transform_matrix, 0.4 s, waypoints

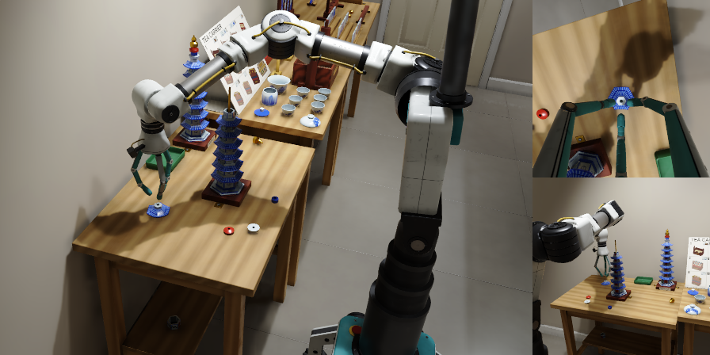R 713 -22 72, 0 0 -100, 68 -73 0, 26, tips 0 -19 200, 16 10 199, -17 10 199. Base. Camera 152 1132 979, 18 -81 -55, -97 -25 6
matrix: 0.732 0.681 0.000 0.713 0.681 -0.732 -0.001 -0.022 -0.001 0.001 -1.000 0.072; gripper: 0.026; thumb: 0.000 -0.019 0.200; index: 0.016 0.010 0.199; middle: -0.017 0.010 0.199
base: 0.000 0.000 0.000

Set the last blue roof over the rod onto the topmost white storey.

matrix: 0.737 0.676 -0.003 0.711 0.676 -0.737 0.000 -0.025 -0.002 -0.002 -1.000 0.029; thumb: 0.000 -0.020 0.199; index: 0.017 0.010 0.199
